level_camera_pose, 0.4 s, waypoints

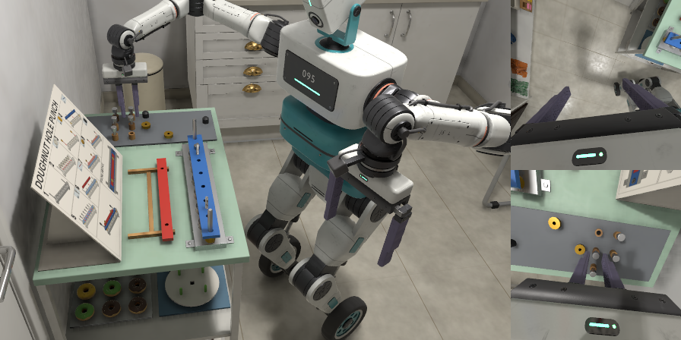R -350 900 1351, 0 100 0, -98 0 -19, 30. L 228 672 637, 0 100 0, -61 0 79, 128. Base. Camera 972, 4 64 77, 100 -6 0
R412725588500600500402500481030 L557668409500600500439500579128 B500500500

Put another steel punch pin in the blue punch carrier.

R412729588500600500402500481030 L557668410
